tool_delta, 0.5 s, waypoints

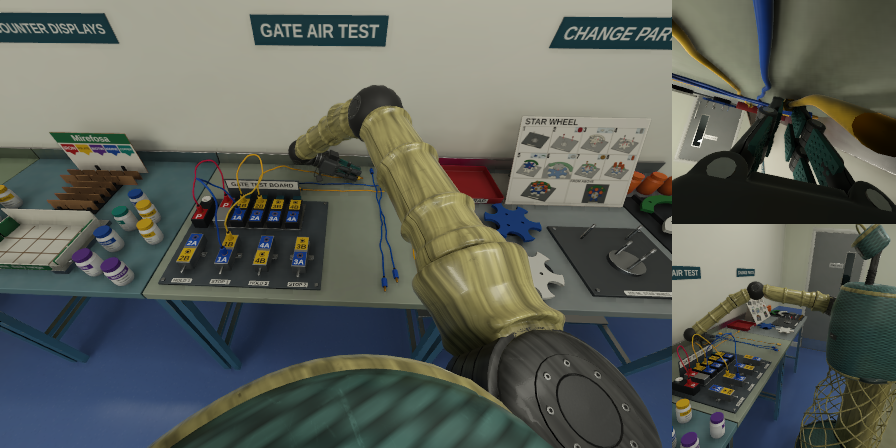R 74 637 889, 90 44 3, -4 0 100, 14. Base. Head -30 46. Camera 670, 0 72 69, 100 0 0

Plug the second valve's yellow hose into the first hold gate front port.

R410460402501527501486 B500500500 E501500
